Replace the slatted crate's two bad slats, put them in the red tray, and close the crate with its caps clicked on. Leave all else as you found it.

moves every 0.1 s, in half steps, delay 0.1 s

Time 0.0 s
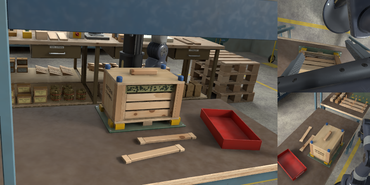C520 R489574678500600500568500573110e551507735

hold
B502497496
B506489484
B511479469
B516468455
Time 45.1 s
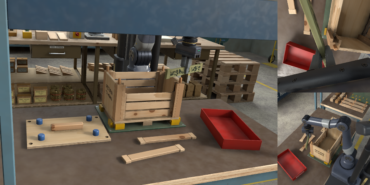C520 R572593581499600500424500565011e530512651

R600520509500470498500
R600524509500468498500
R598524507500466498500
R598524507500466498500
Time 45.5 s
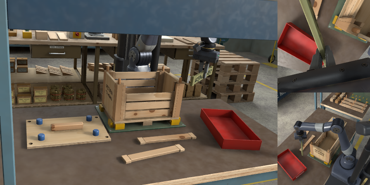C520 R594598583500600500411500546011e541517646

R600526509500466500500
R600526509500466500500
R602528506500466498500
R600528507500466498500
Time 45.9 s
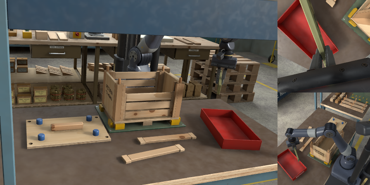C520 R616604584500600500402500521011e555526640

R600528509500466498500
R594526508500470498500
R586522507500472498500
R565516505500478498500
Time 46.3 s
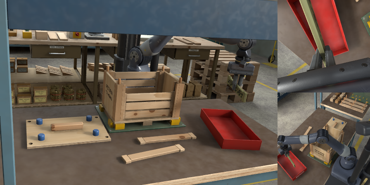C520 R637610586500600500400500498011e570538636

R541510505500486500500
R514502502500494500500
hold
R498496500
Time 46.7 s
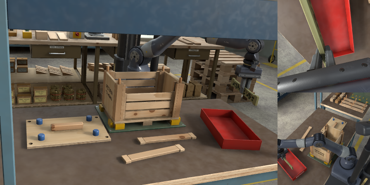C520 R643612587500600500400500491011e574543635

hold
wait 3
R496496503
R494496503
hold
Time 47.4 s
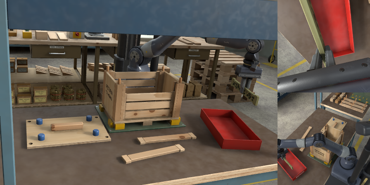C520 R643611587500600500400500491011e574543635

hold
hold
R498508500
R499524496
R501546490
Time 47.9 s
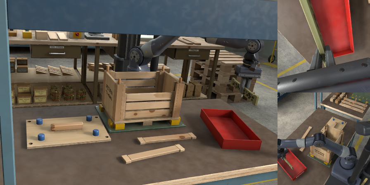C520 R643613587500600500400500491011e574544635

R500566484
R502582482
R502588482
R500592484
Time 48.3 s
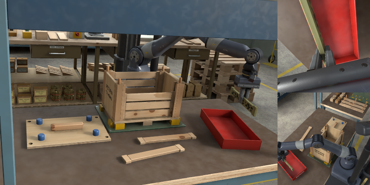C520 R644628583500600500400500491011e577551631

R501592490
R499588496
R498582498
R498564500
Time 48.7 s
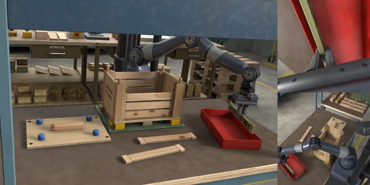C520 R644649581500600500400500491011e581560628

R498544502
R498528502
R498520500
R498510500
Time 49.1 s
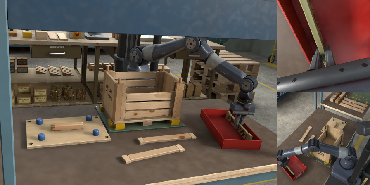C520 R644658581500600500400500491011e582564627

hold
hold
hold
R498496500500500500511
hold
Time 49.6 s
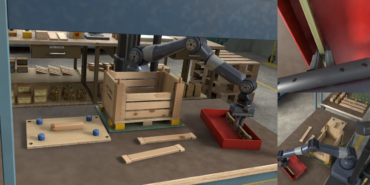C520 R644659581500600500400500491011e582564626

hold
hold
R498492502
R498476502
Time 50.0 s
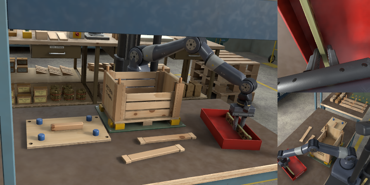C520 R644659581500600500400500491022e582564626

R496452501
R488428498
R471428492500508500538
R449448485500524500500
